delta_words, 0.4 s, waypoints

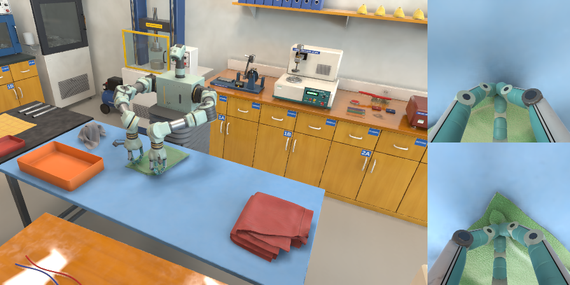R -383 906 1343, 0 100 0, 29 0 96, 1, tips 0 -5 146, 7 2 146, -10 8 146. L -242 905 1249, -2 100 -3, -65 -3 -76, 0, tips 0 3 146, 3 -7 148, -13 -4 142. Base. Camera 940, 3 50 87, 100 -5 0

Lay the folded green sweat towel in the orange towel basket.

R left 1 down 2 near 1 tipaway 0 open 7t500493500i505504501m500497500 L right 0 tipaway 0 open 43t500469475i462526457m530514476 B500500500
